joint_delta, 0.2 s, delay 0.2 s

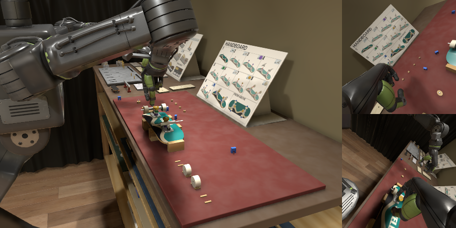R joints 112 28 -111 112 117 -38 -19, 371 26 129, -1 0 -100, -1 100 0, 23, tips 15 21 125, 15 73 125, 6 43 74, -10 40 65, -21 39 60. L joints 107 76 -105 115 81 -55 24, 470 305 130, 0 0 -100, -94 34 0, 13, tips 18 -27 106, 18 -67 108, 6 -44 74, -10 -40 66, -21 -39 59. Torso joints 402. Base. Camera 136 -851 425, 31 88 -36, 94 -34 -1

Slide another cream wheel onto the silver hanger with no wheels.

R488687484549534428347499t500500500i500500500m500500500r500500501l500500500 L500501500499502500498501t500500500i500500500m500500500r500500500l500500500 B500500500
